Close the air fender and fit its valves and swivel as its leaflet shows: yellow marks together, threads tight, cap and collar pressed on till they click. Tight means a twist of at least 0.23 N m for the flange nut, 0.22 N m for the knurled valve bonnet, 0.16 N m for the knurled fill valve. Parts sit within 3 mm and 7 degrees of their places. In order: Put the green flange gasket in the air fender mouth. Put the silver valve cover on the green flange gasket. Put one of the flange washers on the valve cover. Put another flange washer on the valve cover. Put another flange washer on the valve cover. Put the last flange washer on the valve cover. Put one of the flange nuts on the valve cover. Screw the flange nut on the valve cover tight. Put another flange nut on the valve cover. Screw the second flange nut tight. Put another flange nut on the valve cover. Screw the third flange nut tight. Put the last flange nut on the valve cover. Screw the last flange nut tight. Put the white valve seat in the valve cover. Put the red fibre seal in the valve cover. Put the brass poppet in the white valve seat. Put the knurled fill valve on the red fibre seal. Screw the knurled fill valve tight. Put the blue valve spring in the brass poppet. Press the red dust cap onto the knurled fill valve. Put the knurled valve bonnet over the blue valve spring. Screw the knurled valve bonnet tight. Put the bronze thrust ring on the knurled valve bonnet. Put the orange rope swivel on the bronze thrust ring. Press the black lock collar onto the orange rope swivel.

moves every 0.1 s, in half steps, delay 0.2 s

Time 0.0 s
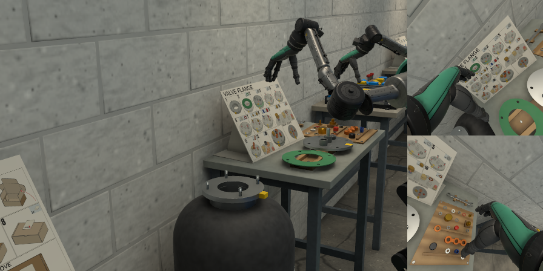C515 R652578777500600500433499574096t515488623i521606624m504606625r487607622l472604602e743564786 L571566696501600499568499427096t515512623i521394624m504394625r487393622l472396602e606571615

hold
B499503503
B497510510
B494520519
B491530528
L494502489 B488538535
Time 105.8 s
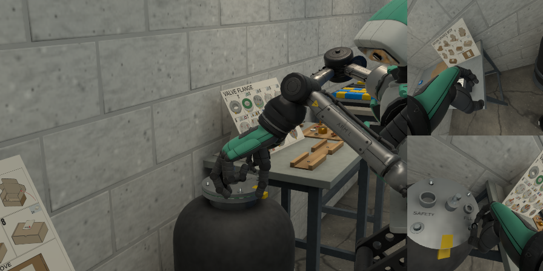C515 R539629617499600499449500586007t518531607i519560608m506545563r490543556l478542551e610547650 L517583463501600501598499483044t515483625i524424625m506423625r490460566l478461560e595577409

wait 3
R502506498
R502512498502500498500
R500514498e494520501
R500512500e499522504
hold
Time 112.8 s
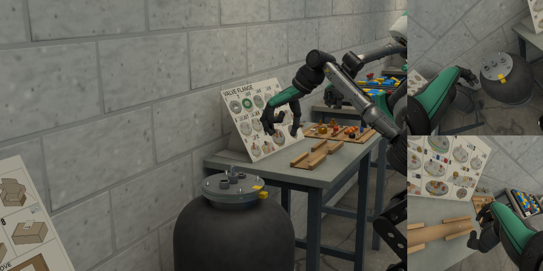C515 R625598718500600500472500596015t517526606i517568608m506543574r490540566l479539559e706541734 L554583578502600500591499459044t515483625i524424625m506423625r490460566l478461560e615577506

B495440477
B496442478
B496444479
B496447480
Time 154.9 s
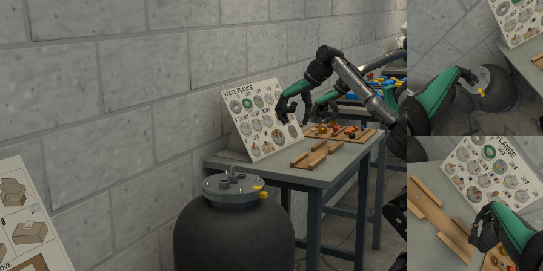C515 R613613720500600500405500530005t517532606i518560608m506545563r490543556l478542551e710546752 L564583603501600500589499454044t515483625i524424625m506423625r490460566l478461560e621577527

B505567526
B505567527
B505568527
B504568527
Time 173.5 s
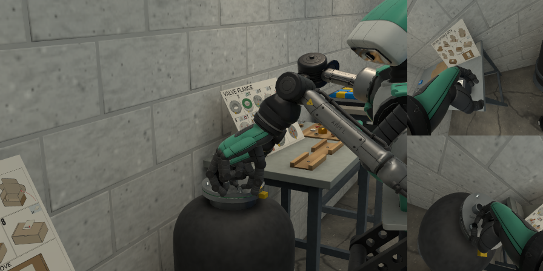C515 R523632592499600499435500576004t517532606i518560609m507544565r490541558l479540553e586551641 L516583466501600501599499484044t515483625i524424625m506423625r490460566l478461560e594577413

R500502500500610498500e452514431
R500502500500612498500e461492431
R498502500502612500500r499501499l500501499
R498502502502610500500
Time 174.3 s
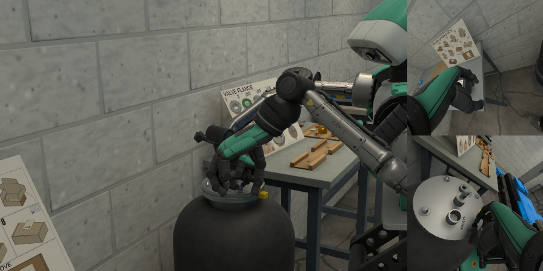C515 R524632592499600502576500565005t517532606i518560609m507545563r490542556l478542551e570559619 L516583466501600501599499484044t515483625i524424625m506423625r490460566l478461560e594577413

R497502504500588500500
R499502504500546500500
hold
hold
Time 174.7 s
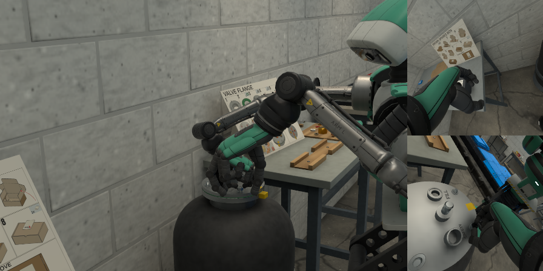C515 R524632592501600502600499503005t517533606i518560609m507545563r490542556l478542551e570564620 L516583467501600501599499484044t515483625i524424625m506423625r490460566l478461560e594577413

R499502504500494500500t501504498i501494497r500501500
R499502504500486500500t500501499i500498499r500501500
R499500504500468500500t500499500i500501500r500499500
R499498504498448500500t500498500r500499500
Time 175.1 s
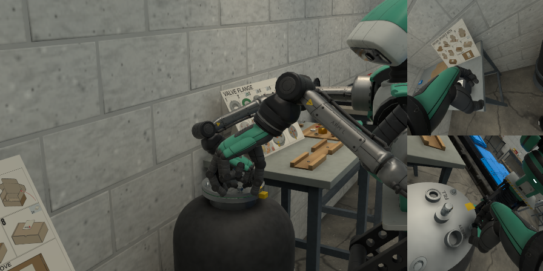C515 R524632592501600502600499504005t517533606i518560609m507545563r490543556l478542551e570565620 L516583466501600501599499484044t515483625i524424625m506423625r490460566l478461560e594577413

R500496502498426500500t500497500i500503500
R500496500500410502500t500497500i500503500
R502494500502402502500t500496500i499506500m500500502r500500501l500499501
R502494500500400500500i499504499m500499506r500499504l501497503e508460512
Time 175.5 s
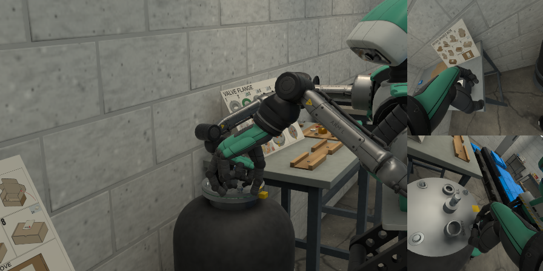C515 R523631592500600501590500544008t517530606i518562609m507545563r490542556l478542551e569563619 L515583467501600501599499484044t515483625i524424625m506423625r490460566l478461560e594577413

R502494500500400500500t500499500l500499504
R500496502500400500500m500500506r500499507l501498504
R500498502500400500500m500500506l501499505
R500500500500402500500r500500504l501499504
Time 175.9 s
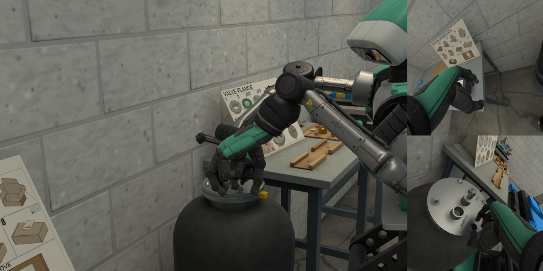C515 R523631592498600501538500592013t517527606i517567608m507544568r490541560l478540554e571555621 L515583467501600501599499484044t515483625i524424625m506423625r490460566l478461560e594577413

R502500500500402500500r500500502
R500500500500400500500m500500501r500500502l500500502
R500500502500400500500e550470557
R500500502498400502500
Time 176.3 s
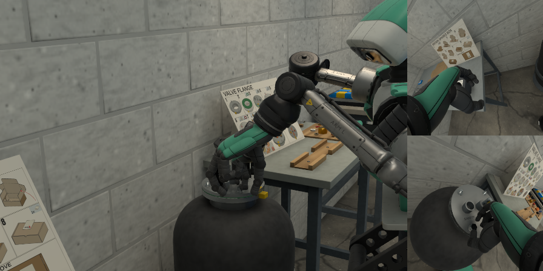C515 R523631592499600500468500595013t517527606i517567608m507544573r490540565l479539558e576548629 L515583467501600501599499484044t515483625i524424625m506423625r490460566l478461560e594577413

R500502500498402502500
R502504500498402500500
R500506500498400500500e568514560
R498506502498406502500e569534561
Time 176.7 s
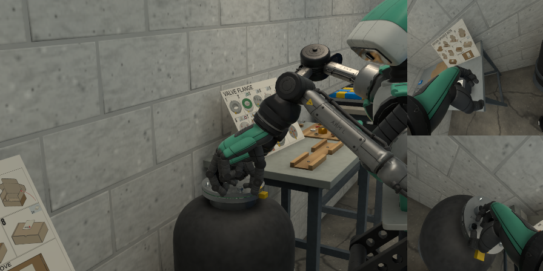C515 R523631592499600499414500550013t517527606i517567608m507544574r490540566l479539559e588544641 L516583467501600501599499484044t515483625i524424625m506423625r490460566l478461560e594577413

R497504504498440502500
R497500504498478502500e519518516
hold
R500500500
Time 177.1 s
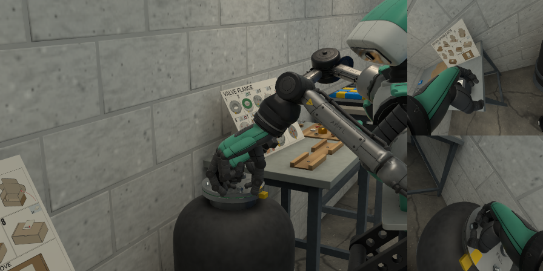C515 R523632592500600499400500498013t517527606i517567608m507544574r490540566l479539559e599548651 L516583467501600501599499484044t515483625i524424625m506423625r490460566l478461560e594577413

Rt500503500i500497500
Rt501505500i501495500
hold
Ri500495500
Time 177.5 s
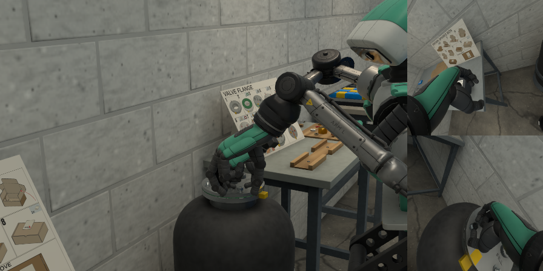C515 R523632592499600498400499499011t517529606i517565608m507544574r490540566l479539559e600549652 L516583467501600501599499484044t515483625i524424625m506423625r490460566l478461560e594577413

Ri500495500
Rt500501500i501495500
Rt500498500i500499499
Rt500501499i501497498m500500499r500500499l500501499
Rt500503498i501495497m500500497r500500497l501500497
Rt500505498i501494497l501501497
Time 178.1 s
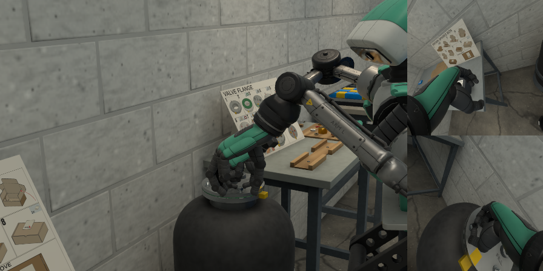C515 R523632592500600498400499499005t518532606i518560608m507544574r490540566l479539559e600549652 L515583467501600501599499484044t515483625i524424625m506423625r490460566l478461560e594577413

R502500500500506500500t500505498i501492497m500500497r500500497
R502502500500544500500m500500497r500500497l501501497
R502502500500584498500m500500497
R502502500502606500500m500500497r500500497l500500498
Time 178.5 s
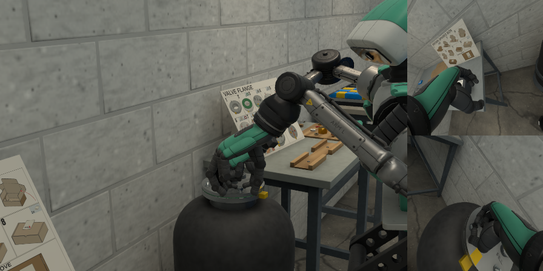C515 R523632592500600498400500503004t518532606i518560608m507544570r490541563l479540556e600549652 L516583467501600501599499484044t515483625i524424625m506423625r490460566l478461560e594577413

R502502500502610500500m500500497r500500497l500500498e423512438
R502502500502612500500
R502502500502612498500m500500497r500501497l500501498
R500502500502610498500
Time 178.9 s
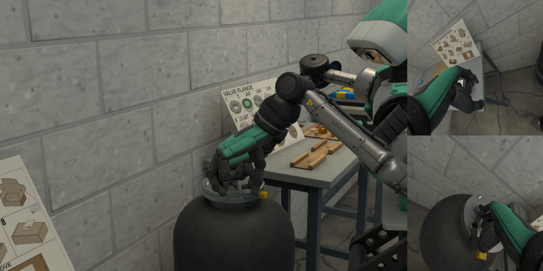C515 R523632592498600498428500569004t518532606i518560609m507544566r490540559l479540553e588552643 L516583466501600501599499484044t515483625i524424625m506423625r490460566l478461560e594577413

R500502500500610500500e450516433
R500502500500610500500m500501498r500501499l500501499e457488428
R500502500502612498500e463478427
R500502500502612498500
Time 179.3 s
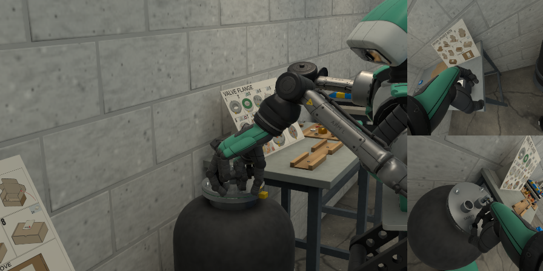C515 R524632592498600500498500600005t518532606i518560609m507544564r490541557l478541552e576556630 L516583467501600501599499484044t515483625i524424625m506423625r490460566l478461560e594577413

R498502502500610500500r499501499
R498502502500610500500e488536479
R498502502500610500500
R498502502500610500500
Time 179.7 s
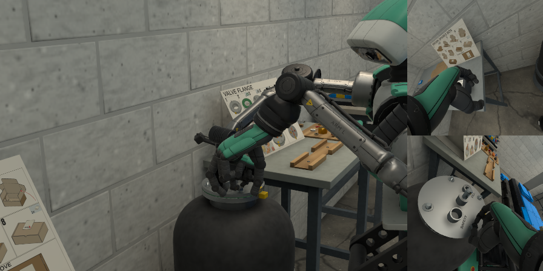C515 R524632592499600502570499572005t517532606i518560609m507545562r490542556l478542551e570557619 L516583466501600501599499484044t515483625i524424625m506423625r490460566l478461560e594577413

R498502502500604500500
R500502502500568500500
hold
R500502502500506502500
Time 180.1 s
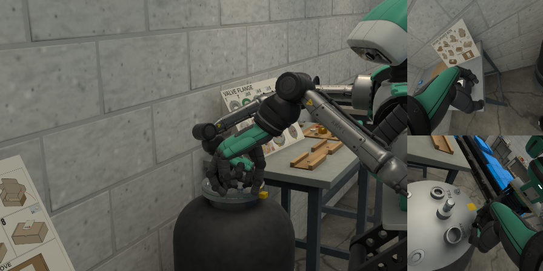C515 R524632592501600502600499506005t517532606i518560609m507545562r490543556l478542551e569563619 L516583467501600501599499484044t515483625i524424625m506423625r490460566l478461560e594577413

hold
hold
R499502504500494500500t500504498i501494497
R499500504500484500500t500501499i500498499
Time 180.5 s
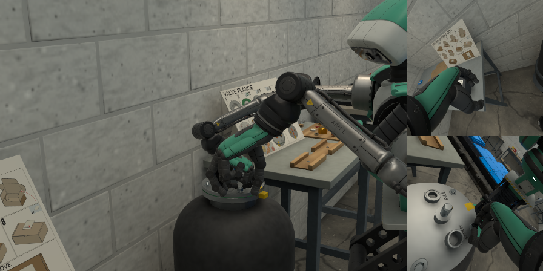C515 R524632592501600502600499500005t517532606i518560609m507545562r490543556l478542551e570564620 L516583466501600501599499484044t515483625i524424625m506423625r490460566l478461560e594577413

R500500502500466500500t500499500i500501500
R500498502500448502500t500498500
R500496502500428502500t500497500i500503500
R502494502500410500500t500497500i500503500e499468496
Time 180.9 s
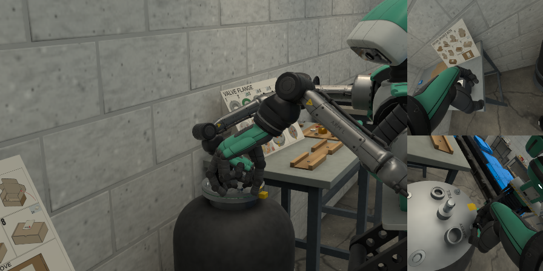C515 R523632592500600502599499517006t517532606i518561609m507545562r490543556l478542551e569563619 L515583467501600501599499484044t515483625i524424625m506423625r490460566l478461560e594577413

R502494500500402500500t500495500i499506500m500500502r500499501l500499501
R500494500500400500500t500498500i499504499m500499506r501497503
R500496500500400500500t500499500m500499508r500498506l501498505
R500498500500400500500m500499507l501499503
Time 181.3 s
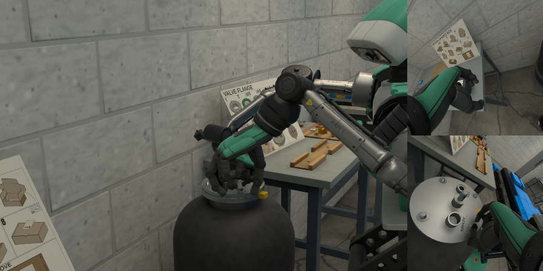C515 R523631592498600502569500573013t517527606i517565609m507545563r490542556l478541551e569557619 L515583467501600501599499484044t515483625i524424625m506423625r490460566l478461560e594577413

R500498502500400500500m500500506r500500503l500499503
R502498502500400500500r500500502l500499504
R502498500500400500500r500500502e536458544
R500500500500402500500r500500502l501500504
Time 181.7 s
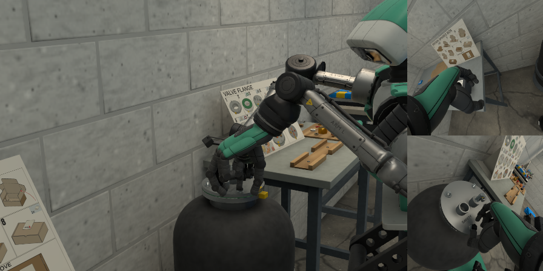C515 R523631593498600500503500600013t517527606i517567608m507543573r490540562l478540555e573550624 L515583467501600501599499484044t515483625i524424625m506423625r490460566l478461560e594577413

R500500500500402500500r500500502l501500502
R500502500498400500500r500500502
R500502502498400502500r500500502
R500504502498400502500e569514571
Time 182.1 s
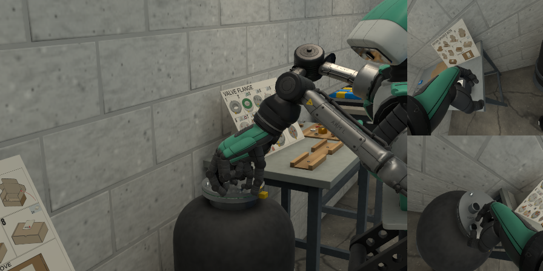C515 R523631592498600499437500577013t517527606i517567608m507544574r490540564l479539560e581543634 L516583466501600501599499484044t515483625i524424625m506423625r490460566l478461560e594577413

R500506500498400500500e571532573
R500508502498408500500e566544560
R497502504498442502500e544530537
R499502504498478502500
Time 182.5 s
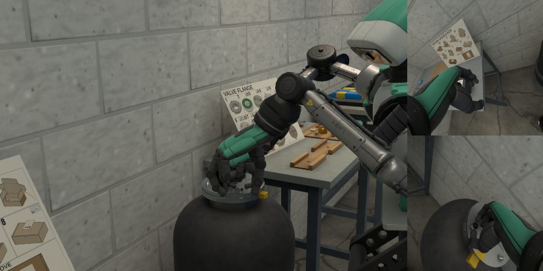C515 R524632592500600498401500516013t517527606i517567608m507544574r490540566l479539560e595545647 L516583467501600501599499484044t515483625i524424625m506423625r490460566l478461560e594577413

hold
R498500500
Rt500503500i500497500
Rt500505500i501495500
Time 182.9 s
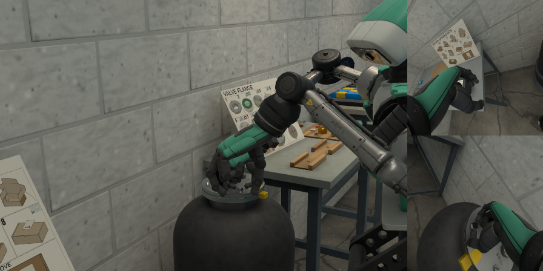C515 R523632592500600498400500499013t517527606i517567608m507544574r490540566l479539560e600549652 L516583467501600501599499484044t515483625i524424625m506423625r490460566l478461560e594577413

hold
Ri501495500
Ri500495500
Rt500501500i500495500
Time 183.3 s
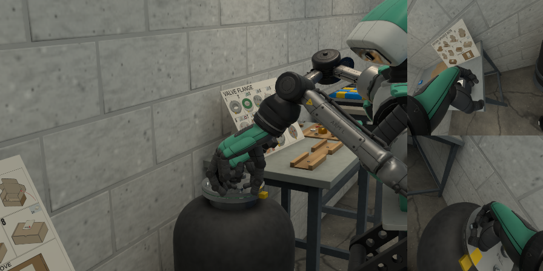C515 R523632592500600497400500499006t517532606i518562608m507544574r490540566l479539560e600549652 L516583467501600501599499484044t515483625i524424625m506423625r490460566l478461560e594577413

Rt500499499i500499499
R502500500t501501498i501497497m500500499r500500498l500501498
R502500500500506500500t501504498i501495497m500500497r500500497l501500497
R502500500500544500500l501500497
R502500500500584500500t500505498i501493497m500500497r500500497l501500497
R502500500502606500500t500505498m500500497r500500497e432508452
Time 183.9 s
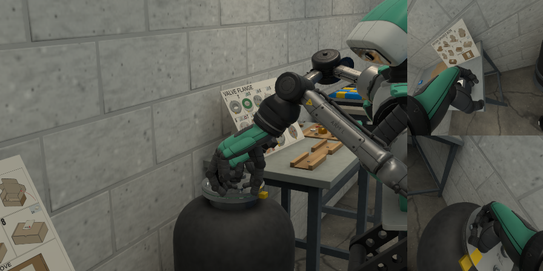C515 R523632592500600498400500500005t518532605i518560608m507544573r490540564l479539558e600549652 L515583467501600501599499484044t515483625i524424625m506423625r490460566l478461560e594577413

R502500500502610500500m500500497l500500498
R500502500502610500500m500500497r500500497l500500498
R500502500502610500500
R500502500502612498500m500500497r500501497l500501498
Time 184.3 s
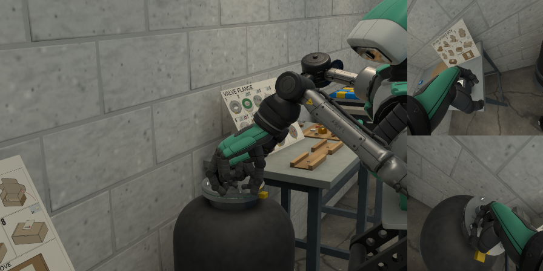C515 R523632592498600498422500562005t518532606i518560608m507544569r490540561l479539555e588551643 L515583466501600501599499484044t515483625i524424625m506423625r490460566l478461560e594576413

R500502500500612498500e448516433
R500502500500610500500m500500497l500501498e455496430
R500502500502610500500e465494438
R498502500500610500500m500501498r500501499l500501499
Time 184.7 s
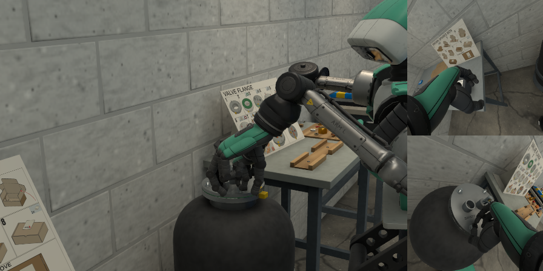C515 R524632592497600500489500599005t518532606i518560608m507544565r490540558l479540553e576556630 L516583466501600501599499484044t515483625i524424625m506423625r490460566l478461560e594577413

R498502502500612500500
R498502502500612500500
R498502502500610500500r499501499l500501499
R498502502500610500500
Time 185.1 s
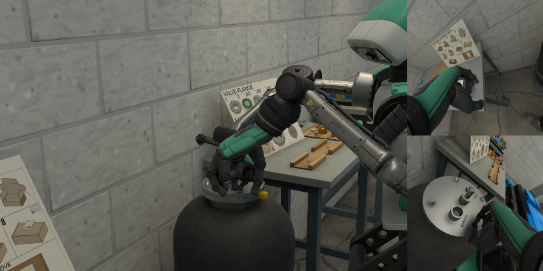C515 R524632592498600502562500578005t518533606i518560608m507545563r490541557l478541552e570559620 L516583466501600501599499484044t515483625i524424625m506423625r490460566l478461560e594577413

R498502502500604500500
R499502504498568500500
hold
hold
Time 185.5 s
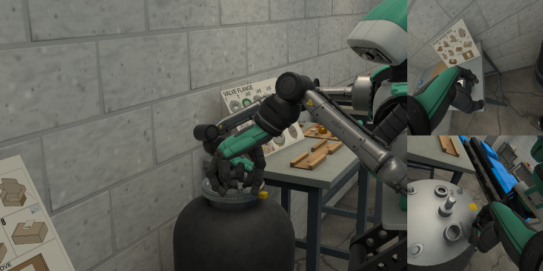C515 R524632592500600504599499513005t518533606i518560608m507545563r490542556l478542551e569565619 L516583467501600501599499484044t515483625i524424625m506423625r490460566l478461560e594577413

hold
R500500502500494500500t500503499i501496499
R499500504500486500500t499500500i500499500
R499500504500468500500t500499500i500501500
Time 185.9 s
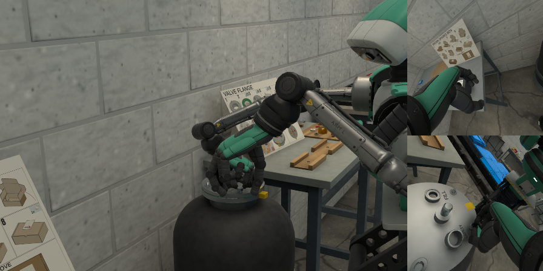C515 R523632592501600503600499502005t517533606i518560608m507545563r490542556l478542551e570566620 L516583466501600501599499484044t515483625i524424625m506423625r490460566l478461560e594577413

R500498502500450502500t500498500i499502500
R500496500500426502500t501497501i500503500
R500494500500410500500t500496500i500504500e499452494
R502494500500402500500i499505500m500499505r500500503l501498504
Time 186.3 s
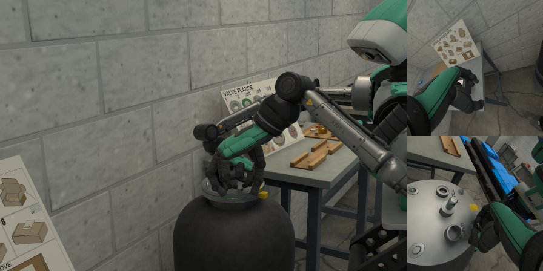C515 R523632592499600503596500529007t517531606i518562609m507545563r490542556l478542551e569565619 L516583467501600501599499484044t515483625i524424625m506423625r490460566l478461560e594577413

R502494500500400500500i499504499m500498507r500499503l500499503
R502496502500400500500t500499500i500502499m500499509r500498507l501498506e513458519
R500496502500400500500r500500504l500499503
R500498502500400500500m499501504r500500503l500500503
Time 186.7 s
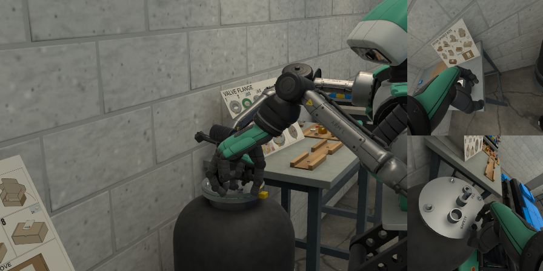C515 R523631592498600502554500584012t517528606i517567608m507543568r490541559l478541554e570556620 L516583466501600501599499484044t515483625i524424625m506423625r490460566l478461560e594577413

R500500500500400500500r500500502l500500502
R502500500500402500500m500500502r500500502e538476554
R500498500500402500500m500500501r500500502
R500500502498400500500r500500502l501500501
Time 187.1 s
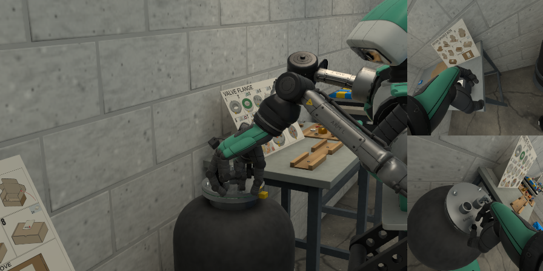C515 R523631592497600500485500599013t517527606i518567608m506544573r490541563l478540558e575548626 L516583467501600501599499484044t515483625i524424625m506423625r490460566l478461560e594577413

R500500500498400502500
R500502500498400502500
R500504500498400502500l500499501
R500506502498400500500e569518563
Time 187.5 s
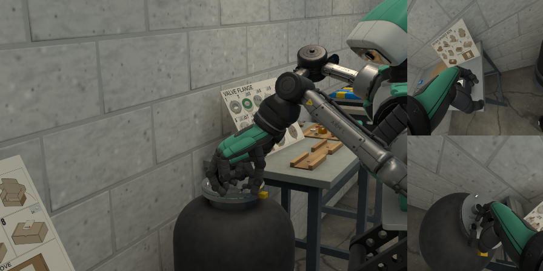C515 R523631592498600498424500565013t517527606i518566607m506544574r490541565l479540559e585544638 L516583467501600501599499484044t515483625i524424625m506423625r490460566l478461560e594577413

R500506502498408500500e564536556
R497504504498442502500
R497502504498478502500
hold
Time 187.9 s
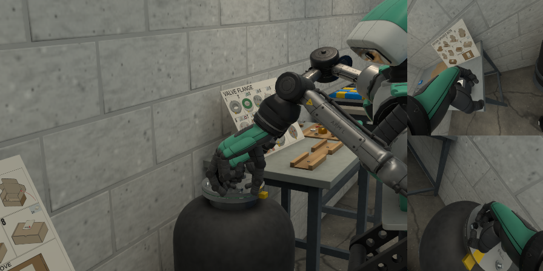C515 R524632592500600497400500503013t517527606i518567607m506544574r490541566l478539560e598547650 L516583467501600501599499484044t515483625i524424625m506423625r490460566l478461560e594577413

hold
Rt500503500i500498500
Rt500505500i500495500
hold
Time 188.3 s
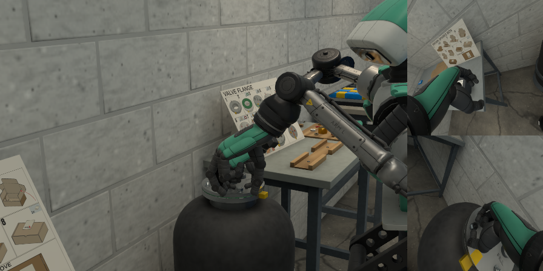C515 R523632592500600497400500499013t517527606i518567607m506544574r490541566l478539560e600548652 L515583466501600501599499484044t515483625i524424625m506423625r490460566l478461560e594577413

Ri500495500
Ri500495500
Rt500501500i500495500
Rt500502500i500499500
Rt500500499i500498499
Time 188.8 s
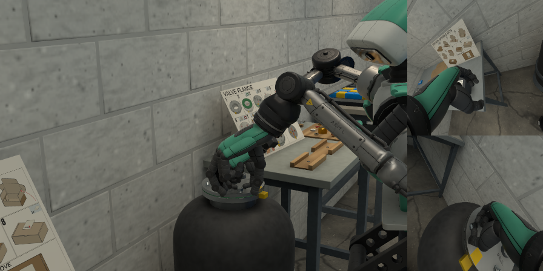C515 R523632592500600497400500499005t517532607i518561608m506544574r490541566l478539560e600548652 L516583467501600501599499484044t515483625i524424625m506423625r490460566l478461560e594577413

Rt501502498i501496497m500500498r500500498l501501498
Rt501504497i501493496m500500497r500500497
R500500500500506500500m500500497l501501497
R502500500500544500500t500505498i501493497m500500497r500500497
R502500500502584500500m500500497r500500497l500500498
R502500498502606500500m500500497l500500498
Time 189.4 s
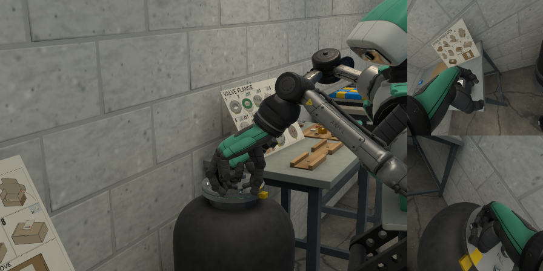C515 R523632592500600497400500500005t518533606i518561608m506544571r490541563l479540557e600548652 L515583467501600501599499484044t515483625i524424625m506423625r490460566l478461560e594577413

R500500500502610500500m500500497r500500497l500500498
R500500500500610500500
R500500500502610500500m500500497r500501497l500501498e432520431
R500502500502612498500
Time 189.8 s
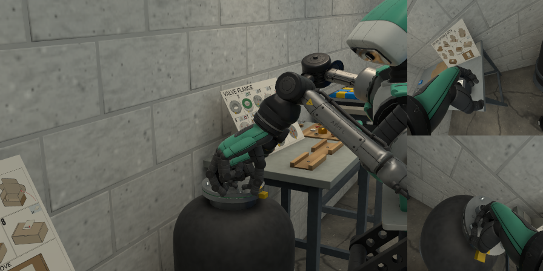C515 R523632592498600497422500562004t518533606i518560608m506544568r490541560l479540555e588552644 L516583466501600501599499484044t515483625i524424625m506423625r490460566l478461560e594577413

R500502500502612498500m500500497r500501498l500501498e447520430
R500502500500610498500e456502432
R498502500500610500500e464498436
R498500500500612500500m500501499r500501499l500501499
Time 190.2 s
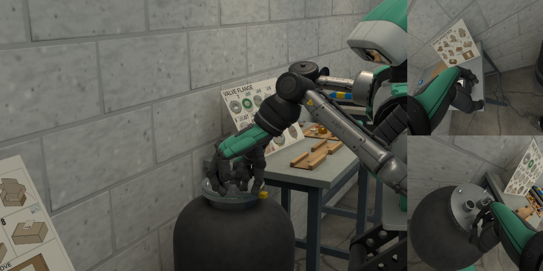C515 R524632592497600500489500599005t517533606i518560608m506544565r490541558l478541553e576556630 L516583466501600501599499484044t515483625i524424625m506423625r490460566l478461560e594577413

R498500502500612500500
R498502502500610500500
R498502502500610500500
R498502502500612500500
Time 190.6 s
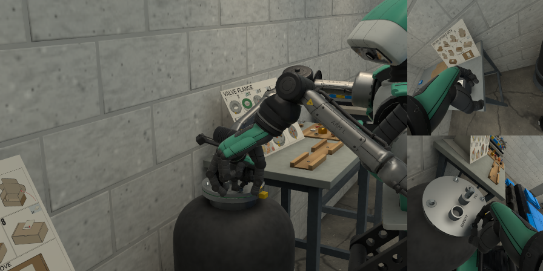C515 R524632592497600502562500578005t517533606i518560608m506545563r490542556l478542551e570559620 L516583466501600501599499484044t515483625i524424625m506423625r490460566l478461560e594577413

R498502502500604500500
R499502504500568500500
R499500504
hold
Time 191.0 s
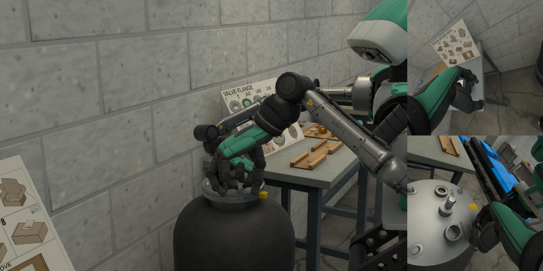C515 R524632592500600504599500513005t517533606i518560608m506545563r490542556l478542551e569566619 L516583466501600501599499484044t515483625i524424625m506423625r490460566l478461560e594577413

hold
R500500502498494500500t501503499i501496499
R500500502498486500500t500500499i500499500
R500500502500468500500t500499500i500501500
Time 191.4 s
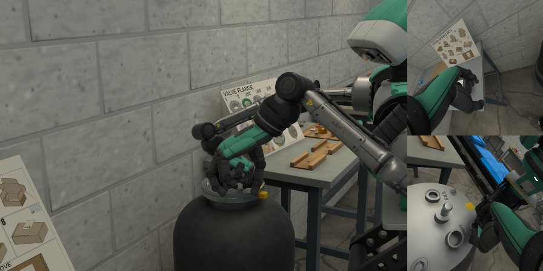C515 R523632592500600504600499502005t517533606i518560608m506545563r490542556l478542551e570566620 L516583466501600501599499484044t515483625i524424625m506423625r490460566l478461560e594577413

R500498502500450502500t500498500i500502500
R500496500500426502500t500497501i500503500e495472493
R502494500500410500500t500497500i500503500e497450493
R502494500500402500500t500497500i499505499m500499504r500499502l501498502
